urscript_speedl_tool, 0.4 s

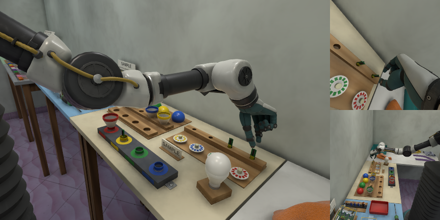R 273 290 492, 22 95 -25, 74 0 67, 11, tips 15 28 124, 15 65 125, 6 43 74, -10 40 66, -21 39 60. Base. Camera 372, 2 39 92, 100 -4 0

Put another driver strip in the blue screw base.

speedl(in_tool([0.004, 0.001, 0.012, 0.01, -0.01, 0.04]), a=5)
rq_move(225)
set_thumb([0.000, 0.000, 0.000])
set_index([0.000, 0.000, 0.000])
set_middle([0.000, 0.000, 0.000])
set_ring([0.000, 0.000, 0.000])
set_little([0.000, 0.000, 0.000])
set_base([0.000, 0.000, 0.000])
